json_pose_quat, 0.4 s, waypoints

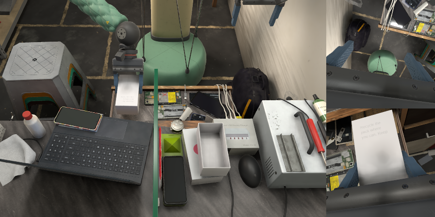R 822 -204 84, 64 -1 -77, -2 -100 0, 79. L 763 208 357, 0 0 -100, 0 -100 0, 110. Camera 1482 -93 894, -58 2 -82, 1 100 2
{"right": {"position": [0.822, -0.204, 0.084], "rotation": [0.003, 0.939, -0.009, 0.342], "gripper": 0.079}, "left": {"position": [0.763, 0.208, 0.357], "rotation": [0.001, -1.000, 0.000, 0.001], "gripper": 0.110}}

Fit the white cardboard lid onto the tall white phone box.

{"right": {"position": [0.838, -0.096, 0.183], "rotation": [0.001, 0.940, -0.006, 0.342], "gripper": 0.077}}
